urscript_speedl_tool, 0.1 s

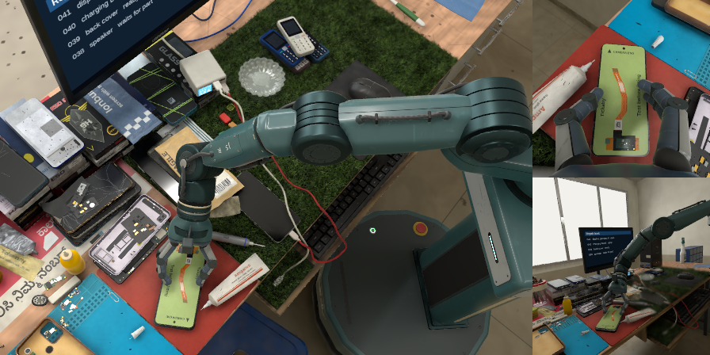R -63 933 245, -11 68 -72, -99 -11 5, 47, tips 0 -30 122, 10 27 122, -10 36 123. Camera 955, 9 89 44, 100 -10 0

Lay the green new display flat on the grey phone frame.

speedl(in_tool([0.000, 0.000, 0.000, 0.00, 0.00, 0.00]), a=5)
rq_move(177)
set_thumb([0.000, 0.000, 0.000])
set_index([0.000, 0.000, 0.000])
set_middle([0.000, 0.000, 0.000])
